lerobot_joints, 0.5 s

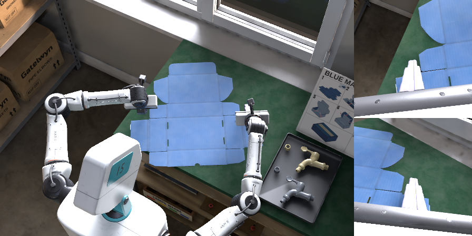R joints 76 22 -64 49 76 -48 -12, 790 -139 777, 65 40 -64, 52 -85 0, 0. L joints 102 39 -99 94 79 -86 86, 567 239 775, 29 18 -94, 52 -85 0, 0. Torso joints 151. Base. Camera -314 -509 2549, 44 29 -85, 50 -86 -3
{"right_j1.pos": 76.3, "right_j2.pos": 21.8, "right_j3.pos": -63.6, "right_j4.pos": 48.8, "right_j5.pos": 75.7, "right_j6.pos": -47.7, "right_j7.pos": -12.1, "right_grip.pos": 0, "left_j1.pos": 102.2, "left_j2.pos": 39.3, "left_j3.pos": -99.2, "left_j4.pos": 93.9, "left_j5.pos": 79.2, "left_j6.pos": -86.3, "left_j7.pos": 86.2, "left_grip.pos": 0, "t1.pos": 151.5, "forward.pos": 0.0, "left.pos": 0.0, "turn_left.pos": 0.0}

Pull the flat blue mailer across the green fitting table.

{"right_j1.pos": 74.8, "right_j2.pos": 22.7, "right_j3.pos": -63.9, "right_j4.pos": 50.8, "right_j5.pos": 74.8, "right_j6.pos": -46.7, "right_j7.pos": -11.0, "right_grip.pos": 0, "left_j1.pos": 101.0, "left_j2.pos": 39.8, "left_j3.pos": -99.7, "left_j4.pos": 94.9, "left_j5.pos": 78.1, "left_j6.pos": -85.4, "left_j7.pos": 87.1, "left_grip.pos": 0, "t1.pos": 151.5, "forward.pos": 0.0, "left.pos": 0.0, "turn_left.pos": 0.0}
